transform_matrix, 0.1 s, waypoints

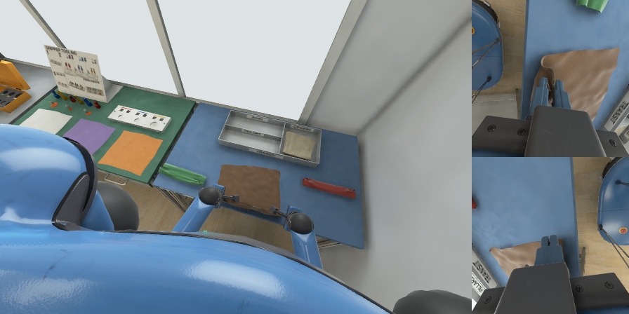R 340 -154 62, 35 0 -94, -94 0 -35, 2. L 340 171 65, 35 0 -94, 94 0 35, 12. Base. Camera 95 20 898, 49 15 -86, 29 -96 0
right matrix: 0.002 -0.938 0.346 0.340 -1.000 -0.001 0.003 -0.154 -0.003 -0.346 -0.938 0.062; gripper: 0.002
left matrix: 0.000 0.938 0.347 0.340 1.000 -0.001 0.000 0.171 0.001 0.347 -0.938 0.065; gripper: 0.012
base: 0.000 0.000 0.000

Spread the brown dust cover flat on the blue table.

right matrix: 0.002 -0.950 0.312 0.335 -1.000 -0.001 0.002 -0.154 -0.002 -0.312 -0.950 0.036; gripper: 0.003
left matrix: 0.000 0.950 0.314 0.334 1.000 0.000 -0.002 0.171 -0.002 0.314 -0.950 0.039; gripper: 0.007
